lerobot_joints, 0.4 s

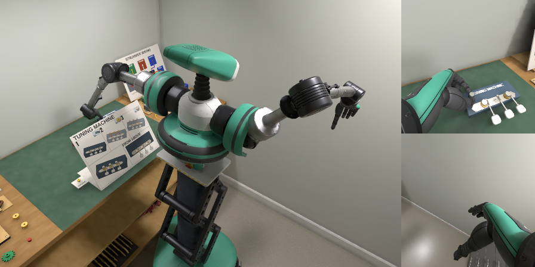R joints 15 147 -28 112 -28 35 163, 391 -450 419, 0 0 -100, 100 0 0, 96, tips 15 -12 123, 21 106 124, 4 106 125, -13 107 122, -28 104 102. L joints 17 96 -122 66 110 44 94, 39 799 53, 56 -1 -83, -3 -100 0, 4, tips 15 -33 125, 16 -60 126, 7 -44 68, -10 -41 60, -21 -41 55. Torso joints 401. Base. Camera -755 -535 1092, 64 45 -62, 60 -80 5
{"right_j1.pos": 15.4, "right_j2.pos": 147.0, "right_j3.pos": -28.4, "right_j4.pos": 112.1, "right_j5.pos": -27.7, "right_j6.pos": 34.8, "right_j7.pos": 163.2, "right_grip.pos": 100, "right_thumb_x.pos": 14.9, "right_thumb_y.pos": -12.0, "right_thumb_z.pos": 123.1, "right_index_x.pos": 21.1, "right_index_y.pos": 105.6, "right_index_z.pos": 124.2, "right_middle_x.pos": 3.9, "right_middle_y.pos": 106.3, "right_middle_z.pos": 125.3, "right_ring_x.pos": -12.5, "right_ring_y.pos": 106.7, "right_ring_z.pos": 121.6, "right_little_x.pos": -28.2, "right_little_y.pos": 104.4, "right_little_z.pos": 102.2, "left_j1.pos": 16.8, "left_j2.pos": 96.2, "left_j3.pos": -121.7, "left_j4.pos": 66.4, "left_j5.pos": 109.9, "left_j6.pos": 44.4, "left_j7.pos": 94.5, "left_grip.pos": 4, "left_thumb_x.pos": 15.4, "left_thumb_y.pos": -33.2, "left_thumb_z.pos": 125.3, "left_index_x.pos": 15.7, "left_index_y.pos": -59.9, "left_index_z.pos": 126.0, "left_middle_x.pos": 6.6, "left_middle_y.pos": -43.7, "left_middle_z.pos": 68.0, "left_ring_x.pos": -9.8, "left_ring_y.pos": -40.9, "left_ring_z.pos": 60.4, "left_little_x.pos": -21.3, "left_little_y.pos": -40.5, "left_little_z.pos": 54.8, "t1.pos": 400.9, "forward.pos": 0.0, "left.pos": 0.0, "turn_left.pos": 0.0}

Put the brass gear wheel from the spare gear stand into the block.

{"right_j1.pos": 15.4, "right_j2.pos": 147.0, "right_j3.pos": -28.4, "right_j4.pos": 112.1, "right_j5.pos": -27.7, "right_j6.pos": 34.8, "right_j7.pos": 163.2, "right_grip.pos": 100, "right_thumb_x.pos": 14.9, "right_thumb_y.pos": -12.0, "right_thumb_z.pos": 123.1, "right_index_x.pos": 21.1, "right_index_y.pos": 105.6, "right_index_z.pos": 124.3, "right_middle_x.pos": 3.9, "right_middle_y.pos": 106.3, "right_middle_z.pos": 125.3, "right_ring_x.pos": -12.6, "right_ring_y.pos": 106.7, "right_ring_z.pos": 121.6, "right_little_x.pos": -28.2, "right_little_y.pos": 104.3, "right_little_z.pos": 102.2, "left_j1.pos": 16.8, "left_j2.pos": 96.2, "left_j3.pos": -121.7, "left_j4.pos": 66.4, "left_j5.pos": 109.9, "left_j6.pos": 44.4, "left_j7.pos": 94.5, "left_grip.pos": 13, "left_thumb_x.pos": 15.4, "left_thumb_y.pos": -27.5, "left_thumb_z.pos": 124.3, "left_index_x.pos": 14.7, "left_index_y.pos": -65.5, "left_index_z.pos": 125.0, "left_middle_x.pos": 6.6, "left_middle_y.pos": -44.7, "left_middle_z.pos": 71.5, "left_ring_x.pos": -9.8, "left_ring_y.pos": -40.9, "left_ring_z.pos": 63.9, "left_little_x.pos": -21.3, "left_little_y.pos": -40.5, "left_little_z.pos": 56.8, "t1.pos": 400.9, "forward.pos": 0.1, "left.pos": 0.0, "turn_left.pos": 0.0}
